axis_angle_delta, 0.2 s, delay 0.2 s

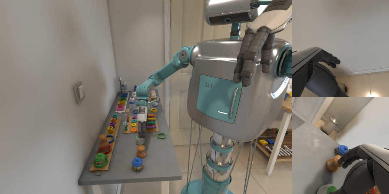R 382 -238 91, 1 -1 -100, 71 71 0, 74, tips 15 2 124, 24 91 125, 7 91 125. L 396 231 492, 0 0 -100, -100 0 0, 96, tips 15 12 123, 21 -106 124, 4 -106 125. Base. Camera 751 355 570, -52 -77 -37, -82 57 -5

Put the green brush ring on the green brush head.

right position: -9.5 0.5 -1.0; rotation: 0.02 0.04 1.00 16.2; gripper: 7.4; thumb: 0.0 0.0 0.0; index: 0.0 0.0 0.0; middle: 0.0 0.0 0.0
left position: 0.0 0.0 0.0; rotation: 0.97 -0.20 0.11 0.1
base: 0.0 0.0 0.0
